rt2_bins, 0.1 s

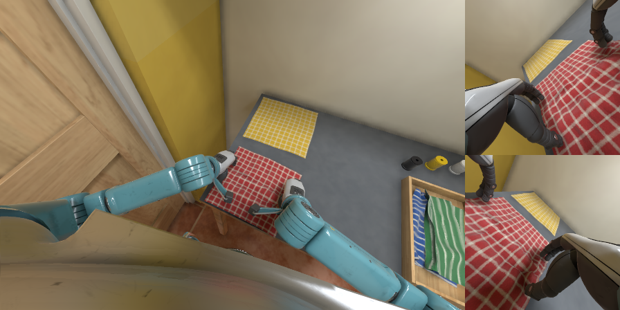R 346 -84 813, 3 0 -100, 98 -18 3, 65, tips 15 8 124, 21 87 125, 4 88 125. L 384 113 813, 3 -1 -100, -98 18 -3, 79, tips 15 1 124, 21 -94 125, 4 -94 125. Base. Camera 128 19 1366, 51 15 -85, 27 -96 0

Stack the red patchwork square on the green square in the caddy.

0 129 128 128 128 130 126 111 128 121 128 128 132 128 128 128 128 129 128 128 128 128 128 67 128 127 128 128 129 128 128 130 128 128 128 128
